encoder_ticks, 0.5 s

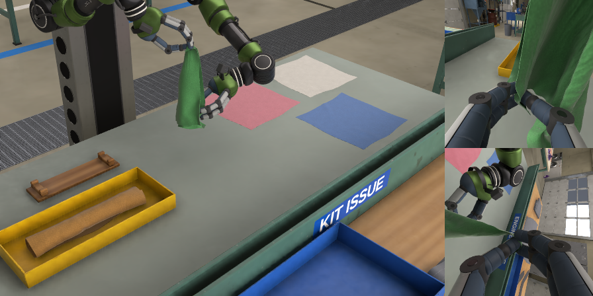R joints -7 -10 134 14 -105 -32, 474 -75 1165, 63 62 -47, 34 32 88, 0, tips 0 -6 145, 12 2 145, -12 2 146. L joints -6 18 48 65 -106 -18, 496 -44 958, 17 -93 -34, -98 -18 0, 0, tips 0 5 146, 12 -3 147, -12 -5 148. Torso joints 811. Base. Camera 1497 -982 1724, -59 60 -54, 71 71 2
1973,1929,3569,2206,853,1686,0,0,-6,145,12,2,145,-12,2,146,1981,2251,2597,2787,842,1846,0,0,5,146,12,-3,147,-12,-5,148,811,0,0,2048

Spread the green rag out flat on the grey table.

1974,1929,3569,2206,854,1686,0,0,25,124,12,-20,132,-12,-22,131,1981,2251,2597,2787,842,1846,0,0,-28,122,12,24,130,-12,25,130,811,0,0,2048
